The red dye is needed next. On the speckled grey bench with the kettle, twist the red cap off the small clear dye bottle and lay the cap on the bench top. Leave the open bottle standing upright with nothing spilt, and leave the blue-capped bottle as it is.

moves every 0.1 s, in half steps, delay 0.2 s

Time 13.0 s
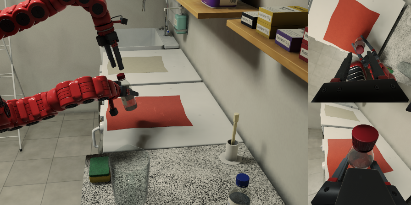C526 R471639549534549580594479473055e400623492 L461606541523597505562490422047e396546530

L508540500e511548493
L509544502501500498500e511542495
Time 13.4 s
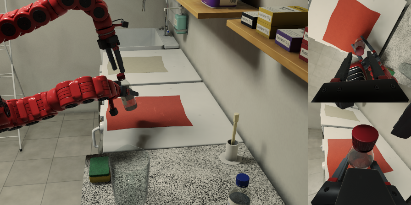C526 R471639549534549580594479473055e400623492 L462612541523597506562490422047e398554529

hold
L496502501500500500500
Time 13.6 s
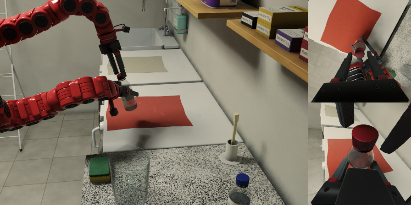C526 R471639549534549580594479473055e400623492 L463615541524597507562490422047e398556528

L496498499
L496498499500500500460
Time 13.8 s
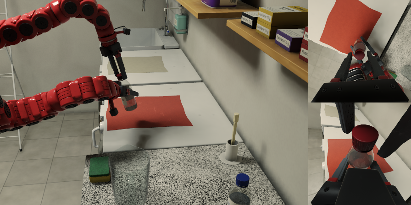C526 R471639549534549580594479473055e400623492 L463616541524597507562490422047e398556529

L496498499500500500460
L496498501500500500460
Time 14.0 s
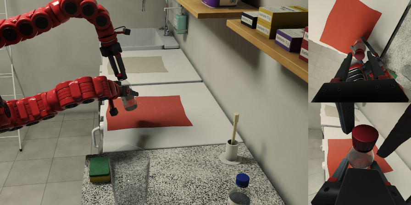C526 R471639549534549580594479473055e400623492 L463617541524597507562490422046e398556528

L496496499500500500469
hold
